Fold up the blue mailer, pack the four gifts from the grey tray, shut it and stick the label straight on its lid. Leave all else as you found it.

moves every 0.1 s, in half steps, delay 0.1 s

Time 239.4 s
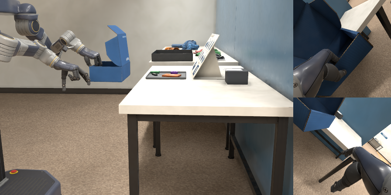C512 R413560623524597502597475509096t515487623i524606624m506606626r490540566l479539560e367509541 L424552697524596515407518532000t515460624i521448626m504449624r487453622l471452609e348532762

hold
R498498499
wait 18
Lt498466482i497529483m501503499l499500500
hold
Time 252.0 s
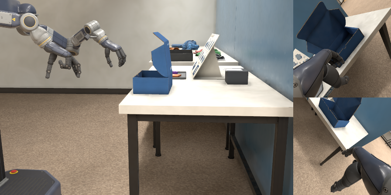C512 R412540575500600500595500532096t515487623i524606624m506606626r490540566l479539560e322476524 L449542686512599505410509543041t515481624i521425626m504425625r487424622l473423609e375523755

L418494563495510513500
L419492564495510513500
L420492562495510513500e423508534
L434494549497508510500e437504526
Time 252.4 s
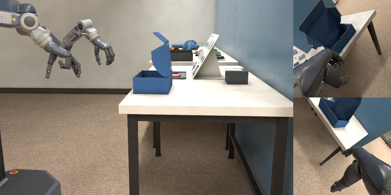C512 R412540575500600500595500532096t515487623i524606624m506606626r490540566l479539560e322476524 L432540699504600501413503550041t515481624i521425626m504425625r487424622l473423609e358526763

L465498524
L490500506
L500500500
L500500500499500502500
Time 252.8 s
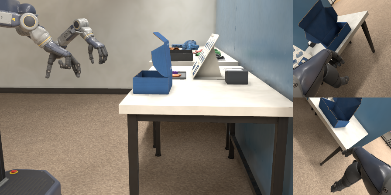C512 R412540575500600500595500532096t515487623i524606624m506606626r490540566l479539560e322476524 L425540704501600500415501552041t515481624i521425626m504425625r487424622l473423609e353527765

hold
hold
hold
hold
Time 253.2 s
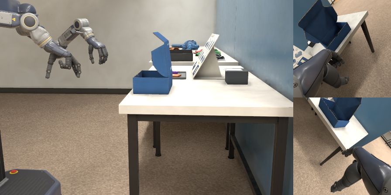C512 R412540575500600500595500532096t515487623i524606624m506606626r490540566l479539560e322476524 L425540704500600500414500552041t515481624i521425626m504425625r487424622l473423609e353527765

hold
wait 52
R465500524500496500500
R430500547500494500500e466484505
R417498556498494499500
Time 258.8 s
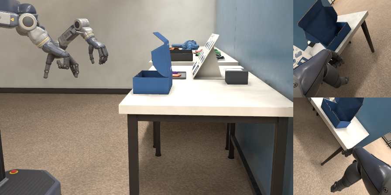C512 R405541580500600500594500535096t515487623i524606624m506606626r490540566l479539560e318474524 L425540704500600500414500552041t515481624i521425626m504425625r487424622l473423609e353527764

R419498555498492499500
R421500556500492500500
R426502552502494501500
R452502531502496501500e480508503
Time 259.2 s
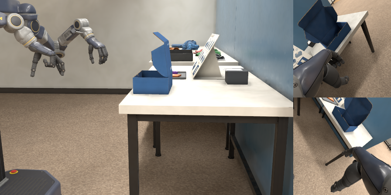C512 R388541591501600500592500539096t515487623i524606624m506606626r490540566l479539560e310473526 L425540704500600499414500552041t515481624i521425626m504425625r487424622l473423609e353527764

R483500511e496508500
Re503502499
hold
hold
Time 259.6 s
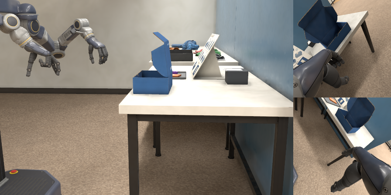C512 R386541593500600500592500540096t515487623i524606624m506606626r490540566l479539560e309474526 L425540704500600500414500552041t515481624i521425626m504425625r487424622l473423609e353527764

L497498501
hold
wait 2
Re502520496
Re501540494
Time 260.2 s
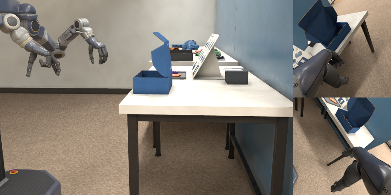C512 R386541593500600500592500540096t515487623i524606624m506606626r490540566l479539560e309475525 L425540704500600500414500552041t515481624i521425626m504425625r487424622l473423609e353527765

Re499550493
Re500538496
hold
hold
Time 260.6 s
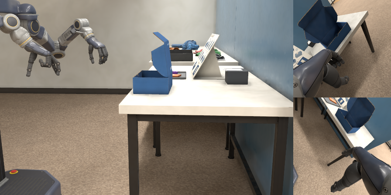C512 R386541593500600500592500540096t515487623i524606624m506606626r490540566l479539560e308483524 L425540704500600500414500552041t515481624i521425626m504425625r487424622l473423609e354527765

hold
B501502501
B504506502
B509513504
B513520507
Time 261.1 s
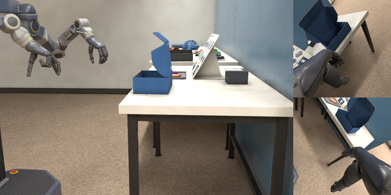C512 R387541594500600500591499540096t515487623i524606624m506606626r490540566l479539560e311482527 L426540706500600500414500552041t515481624i521425626m504425625r487424622l473423609e355527767

B517527509
B521533511
B525539513
B529544515
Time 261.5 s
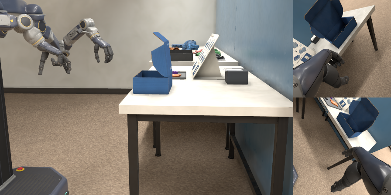C512 R398541608500600500590500543096t515487623i524606624m506606626r490540566l479539560e326482540 L434540721500600500413500549041t515481624i521425626m504425625r487424622l473423609e361527782

B531549516
B533552517
B535555518
B537557519
